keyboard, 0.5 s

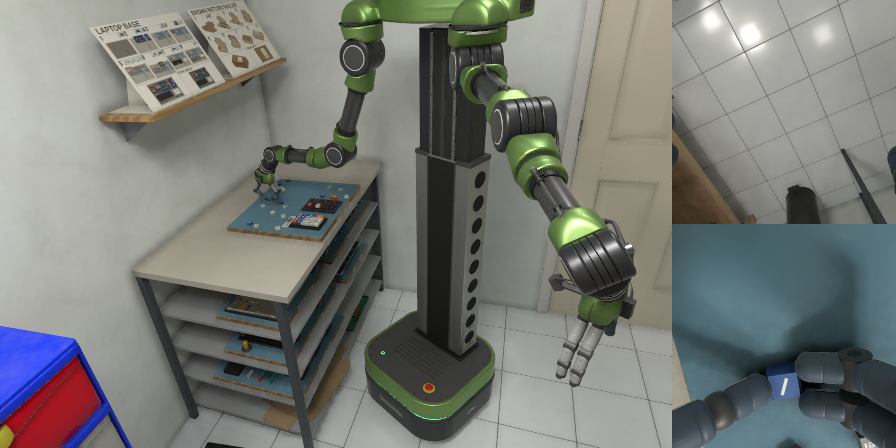R -396 884 1835, 0 100 0, 94 0 -33, 13, tips 0 -15 130, 12 15 131, -12 15 130. L 382 611 560, 0 100 1, 78 0 63, 126, tips 0 75 145, 12 -74 147, -12 -74 147. Base. Camera 906, -5 49 87, 100 10 0

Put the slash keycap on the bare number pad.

R> d3 r18 s2 q1 x13 thumb 0 1 -2 index 0 0 -1
